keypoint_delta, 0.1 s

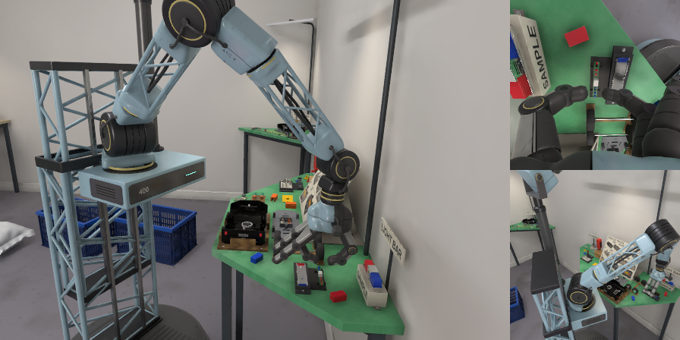R 192 491 823, -5 100 1, -100 -5 7, 22, tips 0 -24 158, 30 125 157, 0 22 160, -30 125 157. Camera 545, 1 28 96, 100 -2 0

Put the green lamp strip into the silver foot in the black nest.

R499504501497499500506499499t500500500i500500500m500500500r500500500
